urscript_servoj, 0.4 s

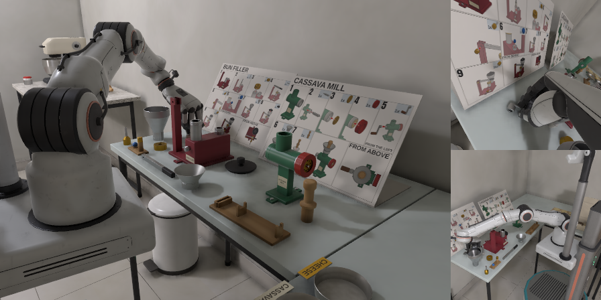R joints -59 64 46 -67 103 95, 552 541 23, 8 5 -100, 52 -85 0, 0, tips 22 57 177, 35 76 178, 9 77 178, -14 57 86, -30 57 78. Torso joints 479. Base. Camera 14 -672 435, 47 81 -35, 87 -50 0
servoj([-1.0238, 1.1235, 0.7989, -1.1682, 1.7941, 1.6586])
rq_move(255)
set_thumb([0.022, 0.057, 0.177])
set_index([0.035, 0.076, 0.178])
set_middle([0.009, 0.077, 0.178])
set_ring([-0.014, 0.057, 0.086])
set_little([-0.030, 0.057, 0.078])
set_torso([0.479])
set_base([0.000, 0.000, 0.0000])

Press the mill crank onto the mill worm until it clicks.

servoj([-1.0233, 1.1009, 0.8270, -1.1645, 1.7678, 1.6703])
set_thumb([0.025, 0.094, 0.160])
set_index([0.029, 0.057, 0.171])
set_middle([0.008, 0.062, 0.170])
set_ring([-0.015, 0.059, 0.081])
set_little([-0.030, 0.059, 0.074])
set_base([0.000, 0.000, 0.0001])
